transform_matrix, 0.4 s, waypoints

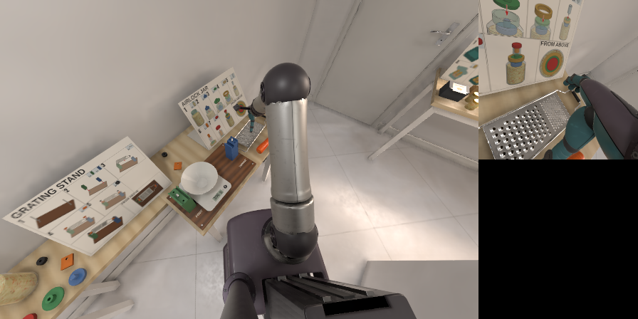R 677 16 117, 1 5 -100, 100 -8 1, 96, tips 15 -30 113, 21 123 113, 4 123 115, -13 124 111, -29 120 90. Base. Camera 12 147 778, 53 -5 -85, -10 -99 0
matrix: 0.082 0.997 0.014 0.677 0.995 -0.083 0.054 0.016 0.055 0.010 -0.998 0.117; gripper: 0.096; thumb: 0.015 -0.030 0.113; index: 0.021 0.123 0.113; middle: 0.004 0.123 0.115; ring: -0.013 0.124 0.111; little: -0.029 0.120 0.090
base: 0.000 0.000 0.000

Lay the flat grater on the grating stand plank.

matrix: -0.426 0.905 0.003 0.684 0.904 0.425 0.038 0.011 0.033 0.019 -0.999 0.072; index: 0.021 0.123 0.114; ring: -0.013 0.124 0.110; little: -0.028 0.120 0.090
